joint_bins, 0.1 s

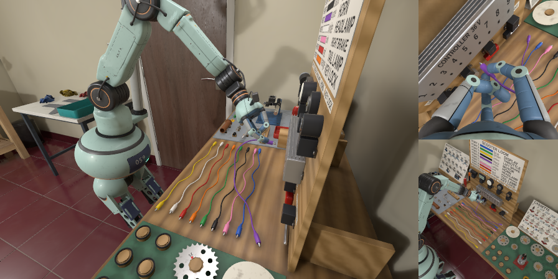R joints -12 25 106 -88 34 -101, 614 -1 1008, 64 -41 -65, -77 -27 -58, 17, tips 0 28 101, 10 0 141, -12 1 142. Torso joints 268. Base. Camera 658 -554 1305, -35 80 -48, 92 38 -4

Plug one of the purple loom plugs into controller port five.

128 129 126 129 128 126 4 128 128 128 128 128 128 128 128 128 128 128 128 128
